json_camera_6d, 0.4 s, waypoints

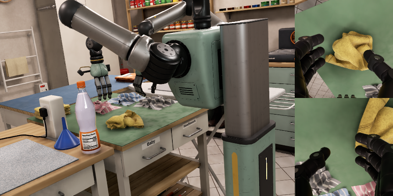R -2 -33 1574, 10 96 24, -88 20 -43, 42, tips 0 -33 145, 23 27 146, 0 27 146, -23 27 146. L -208 -17 1456, 11 97 23, -40 -17 90, 66, tips 0 43 145, 23 -41 147, 0 -41 147, -23 -41 147. Base. Camera 1347, -10 -97 -24
{"right": {"position": [-0.002, -0.033, 1.574], "rotation": [0.462, 0.171, -0.870, -0.881, 0.200, -0.428], "gripper": 0.042, "thumb": [0.000, -0.033, 0.145], "index": [0.023, 0.027, 0.146], "middle": [0.000, 0.027, 0.146], "ring": [-0.023, 0.027, 0.146]}, "left": {"position": [-0.208, -0.017, 1.456], "rotation": [-0.911, 0.191, -0.366, -0.397, -0.168, 0.902], "gripper": 0.066, "thumb": [0.000, 0.043, 0.145], "index": [0.023, -0.041, 0.147], "middle": [0.000, -0.041, 0.147], "ring": [-0.023, -0.041, 0.147]}, "base": [0.000, 0.000, 0.000]}

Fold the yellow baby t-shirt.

{"right": {"position": [-0.038, 0.017, 1.562], "rotation": [0.241, 0.209, -0.948, -0.965, 0.156, -0.212], "gripper": 0.038, "thumb": [0.000, -0.029, 0.145], "index": [0.023, 0.027, 0.147], "middle": [0.000, 0.027, 0.147], "ring": [-0.023, 0.027, 0.147]}, "left": {"position": [-0.248, -0.009, 1.492], "rotation": [-0.646, 0.248, -0.722, -0.756, -0.073, 0.651], "gripper": 0.066, "thumb": [0.000, 0.043, 0.145], "index": [0.023, -0.041, 0.147], "middle": [0.000, -0.041, 0.147], "ring": [-0.023, -0.041, 0.147]}, "base": [0.000, 0.000, 0.000]}
